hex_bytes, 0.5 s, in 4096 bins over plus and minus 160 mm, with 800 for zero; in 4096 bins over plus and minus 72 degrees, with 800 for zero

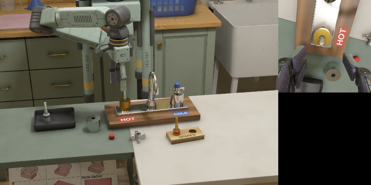R -81 683 1496, -1 100 0, 37 0 -93, 63. Camera 838, -1 44 90, 100 2 0

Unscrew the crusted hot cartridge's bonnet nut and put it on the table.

8B07CCB5D7FE8049B8796
